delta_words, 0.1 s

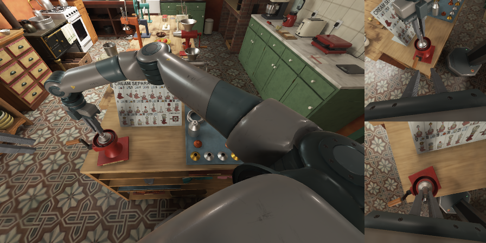R -404 540 391, 0 100 0, 95 0 -32, 18. L -577 468 261, 40 86 30, 60 0 -80, 36. Base. Head -32 50. Camera 1600, 0 77 63, 100 0 0

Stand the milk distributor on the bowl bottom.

R down 5 near 1 tipaway 0 close 17 L right 0 B500500500 E500500
